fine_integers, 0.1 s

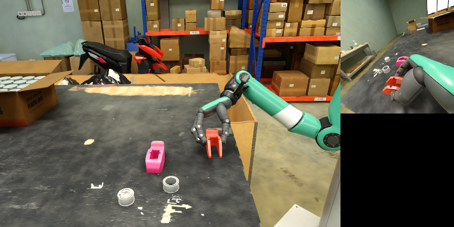R 476 -293 79, 50 56 -66, 74 -67 0, 42, tips 22 25 153, 30 88 155, 6 88 155. Camera 1040 174 508, -58 -70 -42, -76 65 -4
47633,-29304,7946,-23716,-10536,-10728,4246,2168,2499,15309,2989,8770,15471,583,8800,15469

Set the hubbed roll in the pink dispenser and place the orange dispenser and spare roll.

48562,-33503,9926,-23678,-10547,-10707,2789,2196,3136,15231,2981,8338,15399,586,8574,15417
